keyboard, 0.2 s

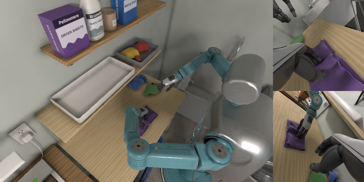R 215 774 694, -17 98 5, -96 -16 -24, 35, tips 15 22 124, 21 72 126, 4 72 126. L 69 908 542, 0 100 0, -60 0 -80, 33, tips 16 -27 122, 21 -73 124, 4 -77 124. Base. Camera 1787, 2 75 66, 100 -3 0

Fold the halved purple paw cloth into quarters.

L> x6 index 0 1 0 middle 0 3 0
